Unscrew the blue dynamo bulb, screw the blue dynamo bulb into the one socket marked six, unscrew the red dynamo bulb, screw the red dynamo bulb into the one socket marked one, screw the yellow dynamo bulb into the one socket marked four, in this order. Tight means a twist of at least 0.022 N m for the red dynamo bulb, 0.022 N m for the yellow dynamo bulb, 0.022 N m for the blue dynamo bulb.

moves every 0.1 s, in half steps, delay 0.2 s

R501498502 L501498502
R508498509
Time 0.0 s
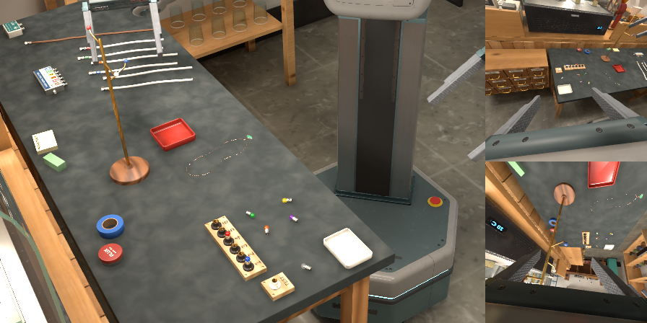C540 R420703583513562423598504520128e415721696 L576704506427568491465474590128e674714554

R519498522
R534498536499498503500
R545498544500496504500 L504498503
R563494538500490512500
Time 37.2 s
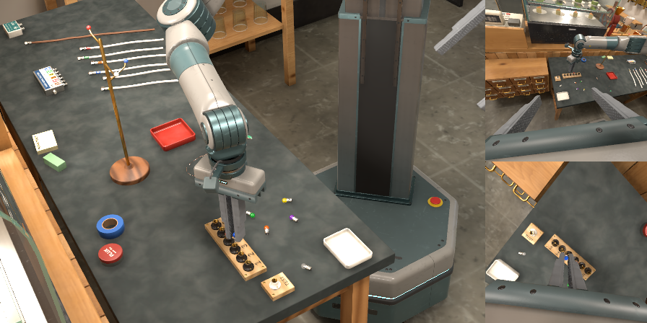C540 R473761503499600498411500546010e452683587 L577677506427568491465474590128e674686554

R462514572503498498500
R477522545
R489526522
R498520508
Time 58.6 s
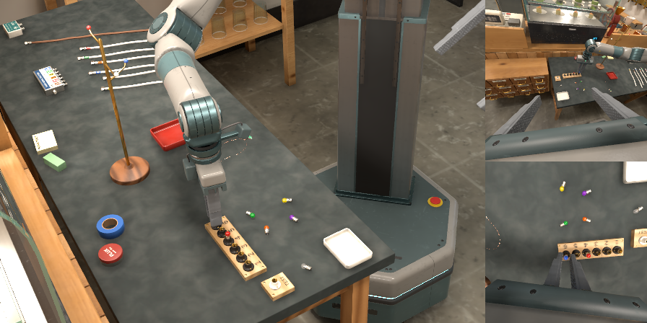C540 R463768522501600500537500407019e444703605 L577677506427568491465474590128e674686554

R499498503498362501500
R499498503500362500500
R499498503500362500500
R499498503500362500500
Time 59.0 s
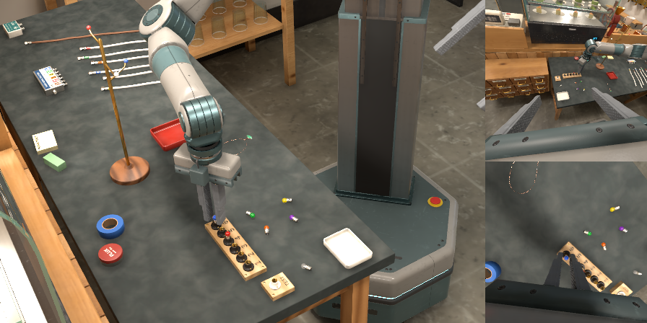C540 R463768522500600500594500466019e441697605 L577677506427568491465474590128e674686554

R498496501500362500500
R501496502500362500500
R500496500499362498500
R499498503500362500500
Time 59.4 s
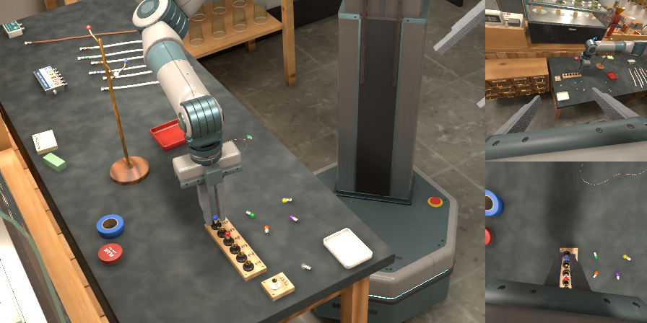C540 R463768522500600500589500547019e438692603 L577677506427568491465474590128e674686554

R499498503498360501500e496484493
R500498504498360501500
R501498502500362500500
R500496500500362500500
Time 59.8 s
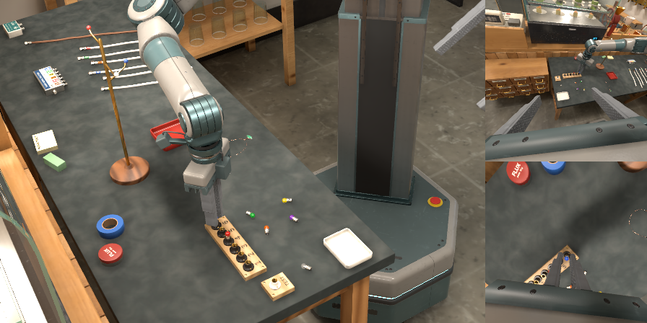C540 R463768522500600499524501597019e436688602 L577677506427568491465474590128e674686554

R501498502500362500500
R499498503498362501500
R499498503498368501500
R499498503500408500500
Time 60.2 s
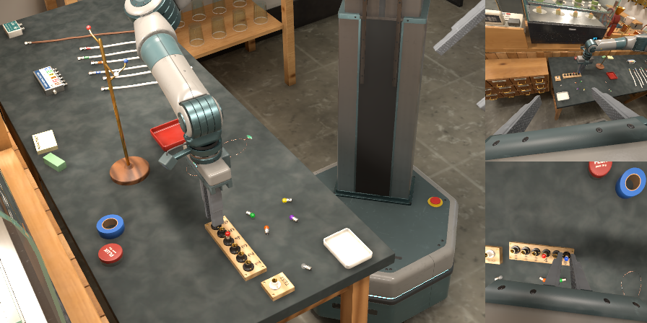C540 R463768521500600499445501583019e435685602 L577677506427568491465474590128e674686554

R499498503500452500500
hold
hold
hold
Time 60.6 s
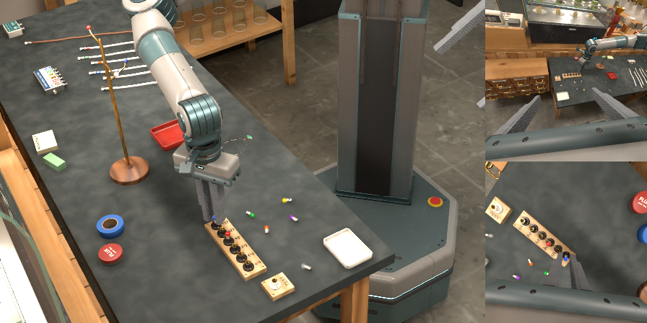C540 R463768521501600499411501546019e434682601 L577677506427568491465474590128e674686554

R499498503500500500497
hold
R501498502500500500497
hold
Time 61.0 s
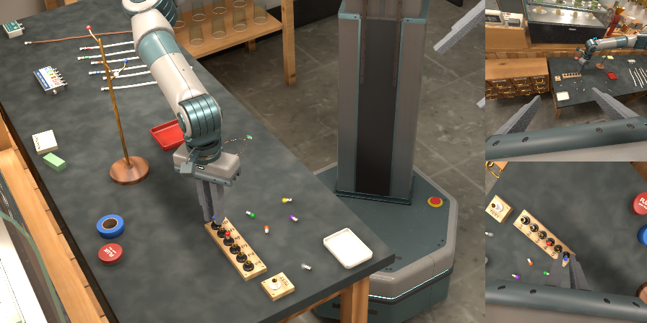C540 R463768522501600499411501545016e434682601 L577677506427568491465474590128e674686554

R501498502500500500497
hold
R499498503500500500497
hold
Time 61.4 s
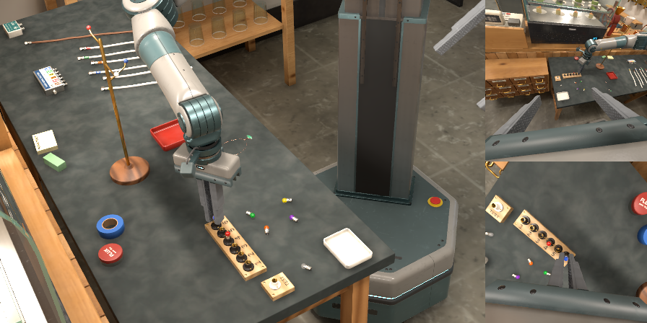C540 R463768521501600499411501545011e434682601 L577677506427568491465474590128e674686554

R499498503500508500500
R499498503500546500500
R499498503500590500500
R499498503500622500500
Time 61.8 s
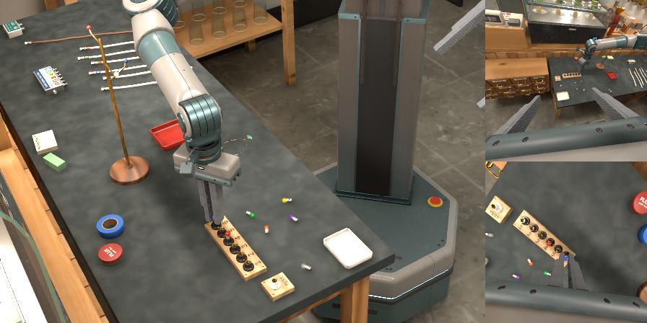C540 R463768522501600499412501548010e434682601 L577677506427568491465474590128e674686554

R499498503500636500500
R501498502501638497500e514526501
R501498502501640497500
R501498502499638498500
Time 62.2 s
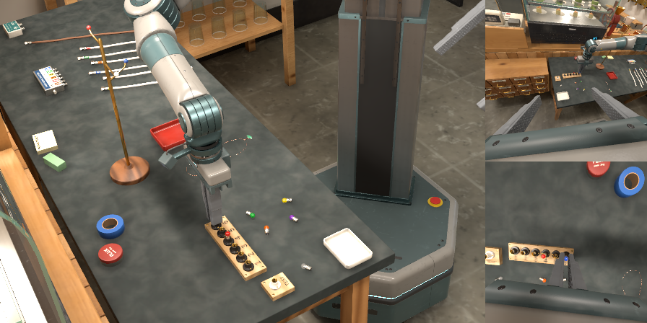C540 R463768522500600499465501593010e435684602 L577677506427568491465474590128e674686554

R500498500500638500500
R500498500500638500500
R500498500499640498500
R500498500499640498500
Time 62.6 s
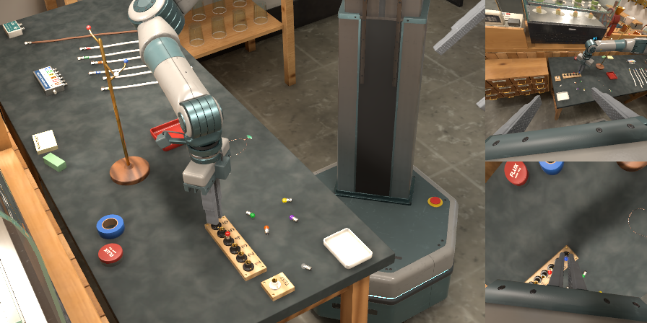C540 R463768522500600500546500589010e436689603 L577677506427568491465474590128e674686554

R499498498499638498500
R499498498499638498500e519530501
R499498498498638501500
R499498498498640501500
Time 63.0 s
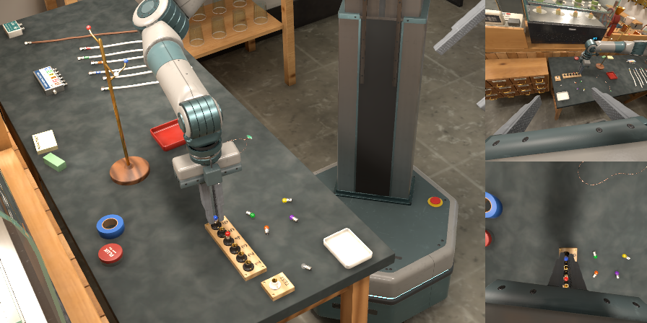C540 R463768522501600500597499526010e438692603 L577677506427568491465474590128e674686554

R499498498498640501500
R498498497499640498500
R496498497499638498500
R496498497500638500500
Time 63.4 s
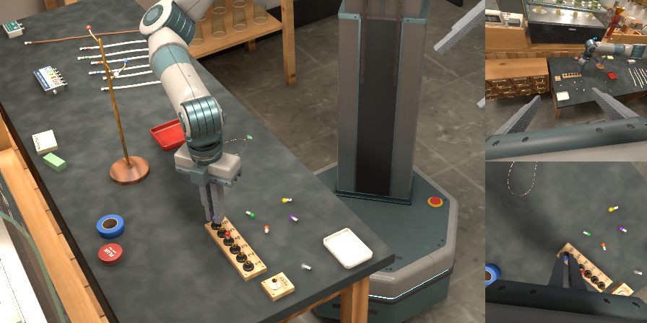C540 R463769522500600500584500445010e441698605 L577677506427568491465474590128e674686554

R496498497498638501500e529534502
R497498499498640501500
R497498499498640501500
R498498501500638500500
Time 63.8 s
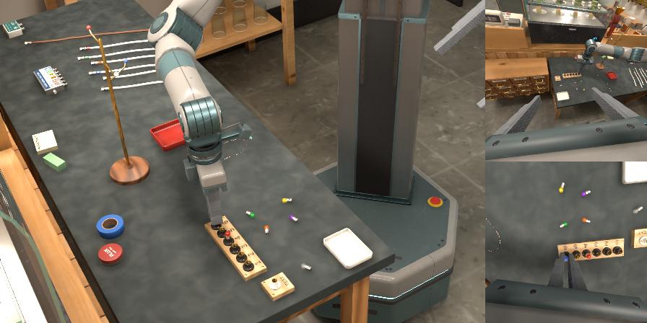C540 R463769522501600500516500401010e444702605 L577677506427568491465474590128e674686554

R500498500500630500500
R502498499500592500500
R502498499500550500500
hold
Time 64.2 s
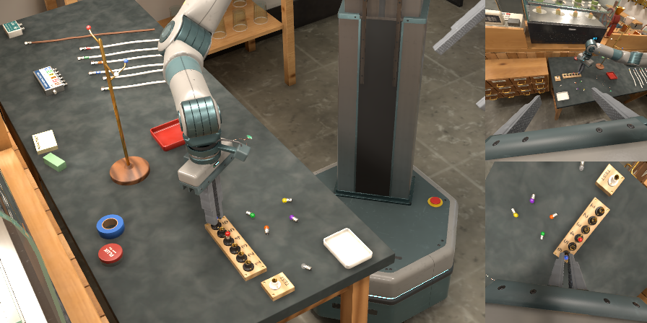C540 R463769522501600500440500420010e449708606 L577677506427568491465474590128e674686554

hold
hold
R499498498497498499511
hold
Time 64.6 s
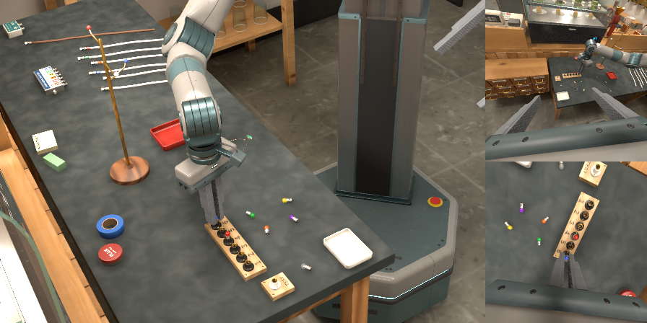C540 R463769522501600500429501429010e451709606 L577677506427568491465474590128e674686554

R500498500
hold
R500496504
R499484503
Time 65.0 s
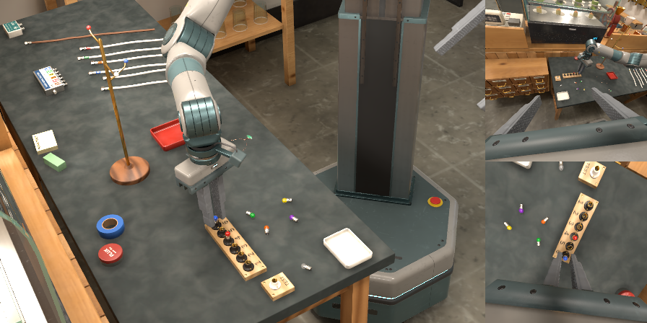C540 R463769521501600499430500429021e451710606 L577677505427568491465474590128e674686554

R502470499
R513462482
R522464462
R532476446501500502500
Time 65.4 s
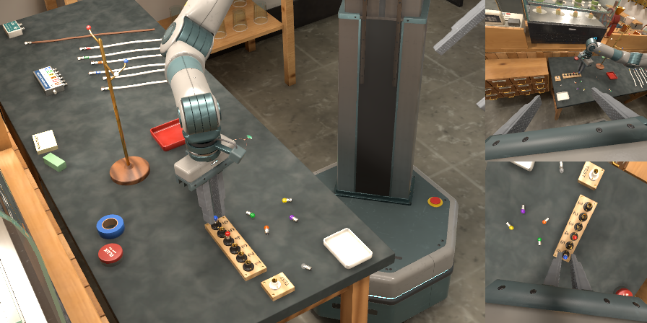C540 R463766521501600499430500429021e450709606 L577677506427568491465474590128e674686554

R534492442
R529512454501500502500
R517526472
R508532489
